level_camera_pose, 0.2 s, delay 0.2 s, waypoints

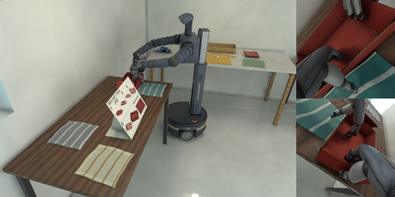R -142 879 2001, 0 100 -1, -22 -1 -98, 15, tips 15 34 123, 21 64 125, 4 65 124, -13 65 121, -27 62 109. L -102 892 1827, 22 97 -9, 90 -24 -37, 91, tips 15 7 124, 21 -96 127, 4 -101 126, -13 -101 122, -28 -101 104. Base. Camera 1703, -1 50 87, 100 1 0
R465720750500600499478499402015t500500500i500500500m500500500r500500500l500500500 L474723707522597491590476463091t500500500i500500500m500500500r500500500l500500500 B500500500

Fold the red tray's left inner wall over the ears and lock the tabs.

R465721751500600500478500403000t502524491i500483494m500493498r501497499l500501500 L475724707524597490589474463095i500496499m500495499 B500500499
